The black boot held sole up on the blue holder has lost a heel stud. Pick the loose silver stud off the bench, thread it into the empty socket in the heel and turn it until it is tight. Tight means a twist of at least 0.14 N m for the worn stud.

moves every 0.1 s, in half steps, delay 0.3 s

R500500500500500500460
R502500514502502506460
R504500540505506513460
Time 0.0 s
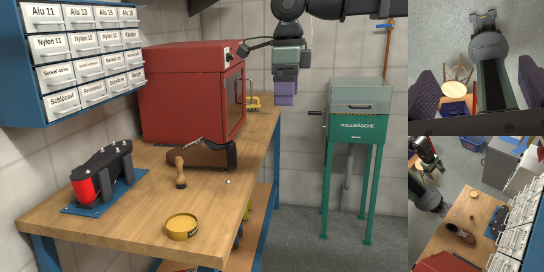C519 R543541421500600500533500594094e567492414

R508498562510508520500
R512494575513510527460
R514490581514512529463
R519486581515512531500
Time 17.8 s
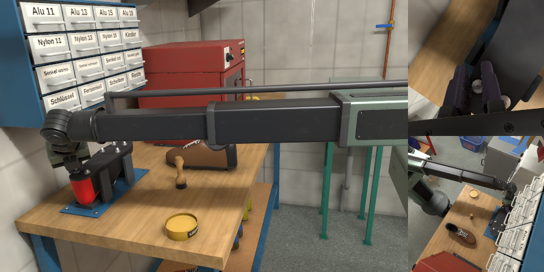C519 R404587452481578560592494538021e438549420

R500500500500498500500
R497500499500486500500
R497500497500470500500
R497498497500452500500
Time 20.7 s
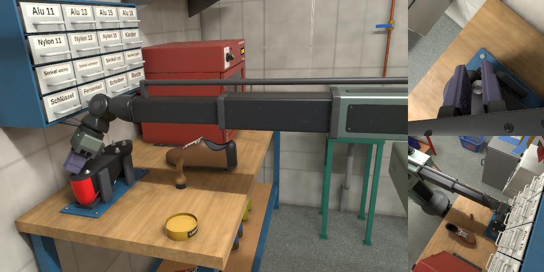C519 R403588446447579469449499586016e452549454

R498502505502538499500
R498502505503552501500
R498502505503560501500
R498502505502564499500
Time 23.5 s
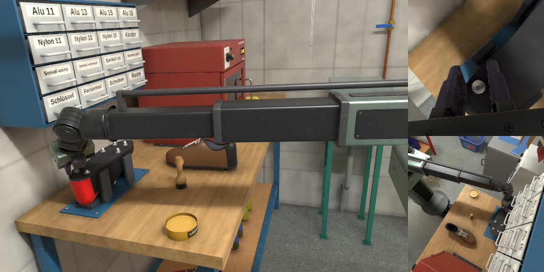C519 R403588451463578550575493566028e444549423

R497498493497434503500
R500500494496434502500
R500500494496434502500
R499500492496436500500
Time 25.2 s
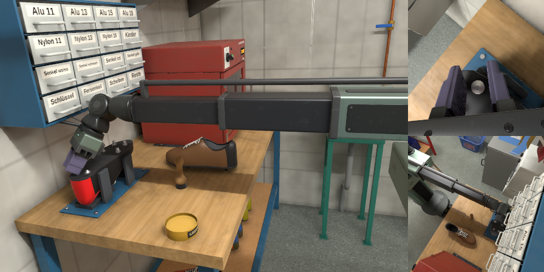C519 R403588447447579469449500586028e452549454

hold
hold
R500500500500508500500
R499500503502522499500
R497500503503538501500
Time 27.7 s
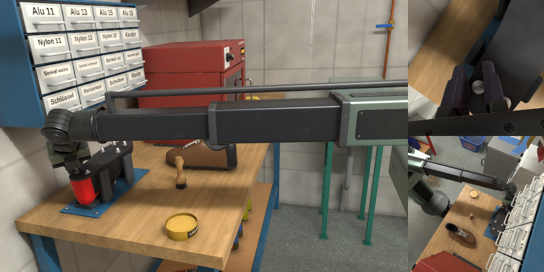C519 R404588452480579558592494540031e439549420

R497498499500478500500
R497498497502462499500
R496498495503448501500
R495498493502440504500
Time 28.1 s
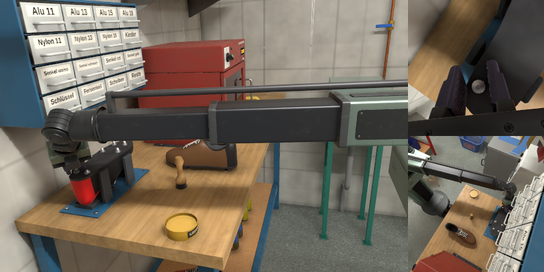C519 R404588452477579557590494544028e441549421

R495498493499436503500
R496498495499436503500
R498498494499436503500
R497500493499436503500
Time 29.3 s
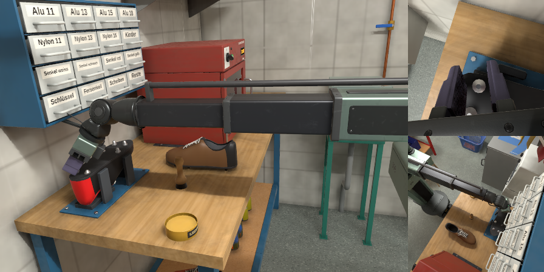C519 R402587447438578490480497598028e457549446

R500500500
hold
hold
R500500500498500501472
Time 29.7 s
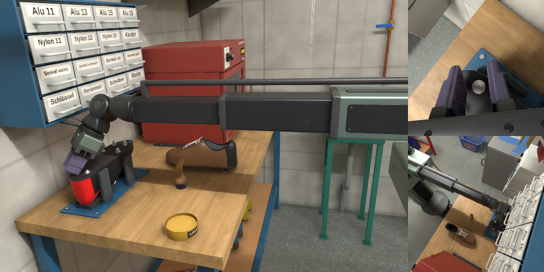C519 R403588446447579470450499586028e452549454

hold
hold
R500502500
hold
hold
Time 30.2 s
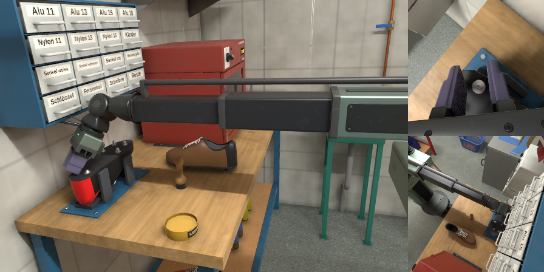C519 R403587446447579469449500586028e452549454

R500502500502508499500
R499502503502522499500
R497502503502538499500
R496502506502552499500
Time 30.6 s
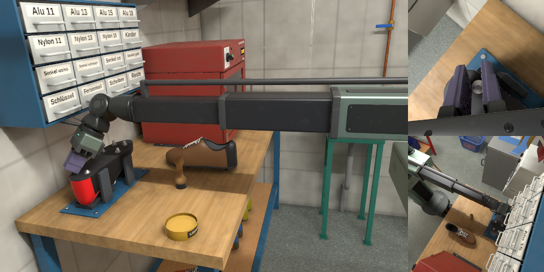C519 R403587446447579468449500586016e452549454

R496502506504560500500
R496502506504562500500
R498500505503562501500
R499500507500564500500
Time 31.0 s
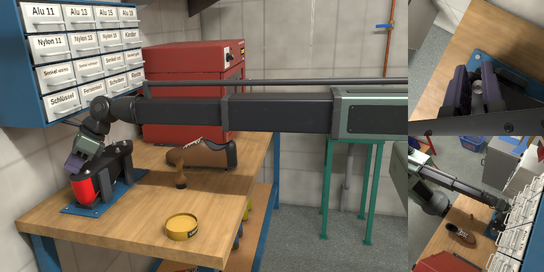C519 R402588448440579489479498598016e456549445

R500500506500564500500
R500500506502562499500
R500500506502562499500
R502500506501564497500
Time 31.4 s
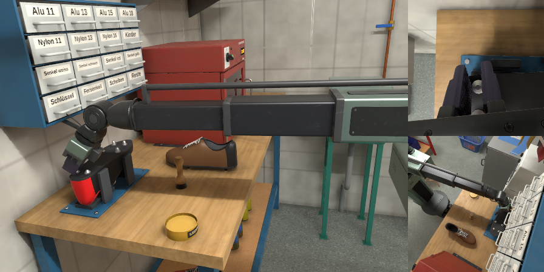C519 R402588449441579516521496598016e455549436

R504500505500564500500
R506500504500564500500
R506500504500558500500
R503500503500546500500
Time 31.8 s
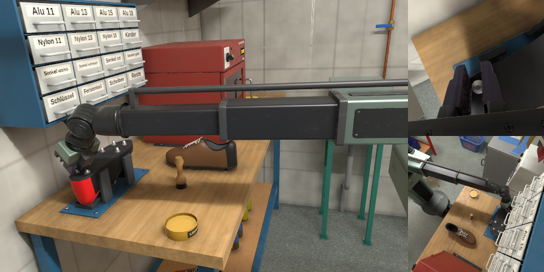C519 R403588451456579542563494577016e449549426

R503500501500530500515
R500500500500512500512
R500500500
hold
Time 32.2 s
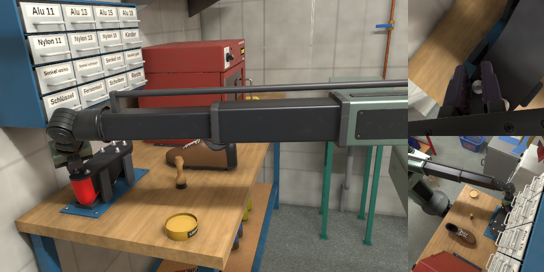C519 R404588452477579557589494545016e440549421

hold
hold
R500500500500492500500
R497498499500478500500
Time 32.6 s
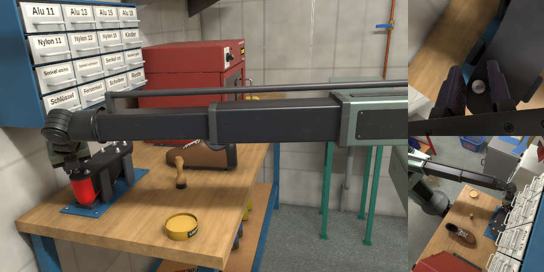C519 R404588452480579558592494540028e439549420

R497498497501462502500
R496498495501448502500
R495498493501440502500
R495498493501436502500
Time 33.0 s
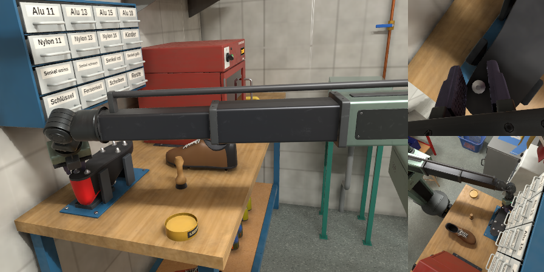C519 R404588452475579557588494547028e441549421

R496498495499436503500
R497498493499436503500
R497498493498436501500
R500500494496436502500
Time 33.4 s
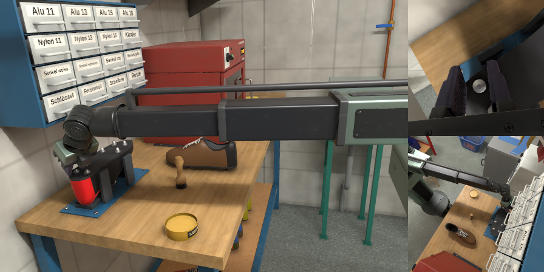C519 R403587450453578541560494580028e450549426

R500500494496436502500
R499500492496436500500
R501502491495434498500
R501502493495434498500
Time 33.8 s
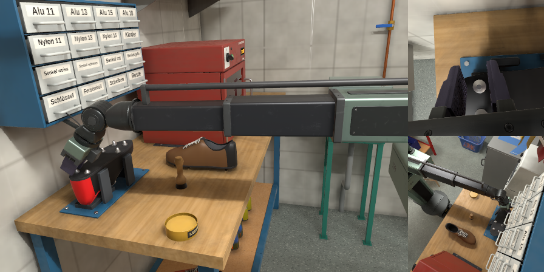C519 R402587449439578514516496599028e456549437

R502502495497444497500
R500500496498458496500
R501500497499474498500
hold
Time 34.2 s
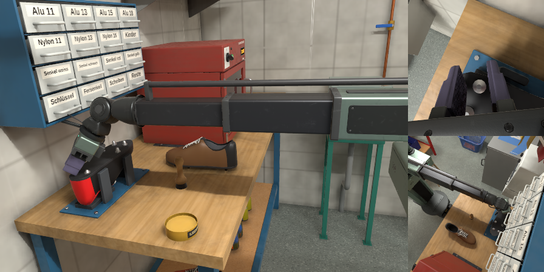C519 R402587447441578481468498595028e455549449

hold
hold
R500500500500500500472
hold
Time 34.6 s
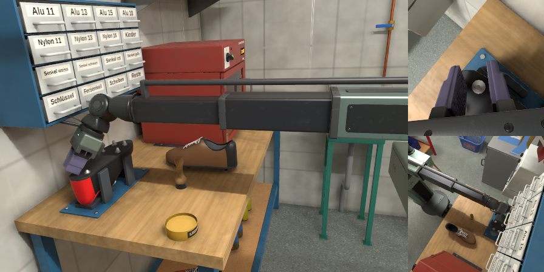C519 R403588446447579469449499586028e452549454

hold
hold
hold
hold
R498500501500508500500
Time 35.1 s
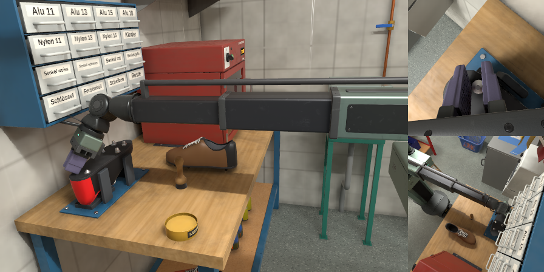C519 R403588446447579469449499586016e452549454

R499500503500522500500
R499500503500536500500
R498500505502552499500
R496500506503560501500
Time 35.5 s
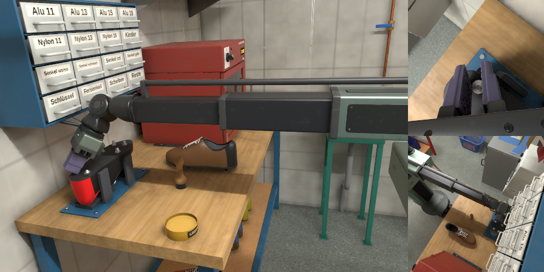C519 R402588447445579472453499588016e453549453

R498500505503562501500
R499500507503564501500
R500500506504564500500
R500500506504562498500
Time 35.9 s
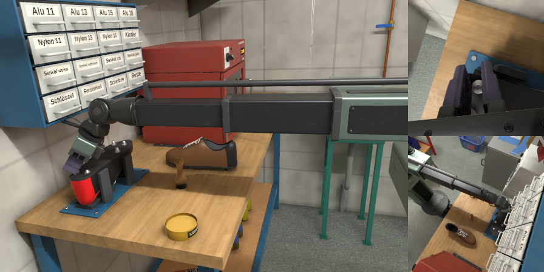C519 R402588448439579496491498600016e456549445

R502500506502562499500
R502500506502564499500
R504500505502564499500
R505500507500564500500
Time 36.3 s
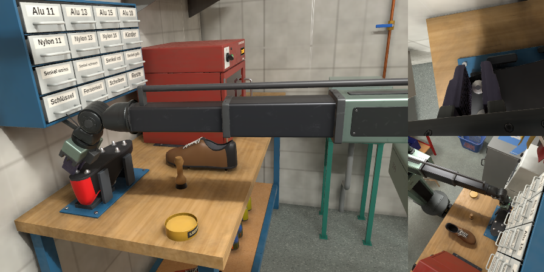C519 R402588450445579526537495593016e454549433

R506500504500562500500
R506500504499556498500
R503502503499546498500
R503502501500530500515
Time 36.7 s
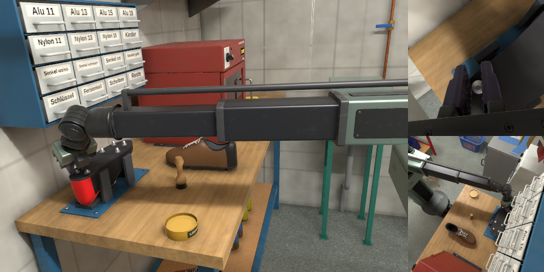C519 R404588451466579552580495560016e445549423

R502500499500512500512
R500500500
hold
hold
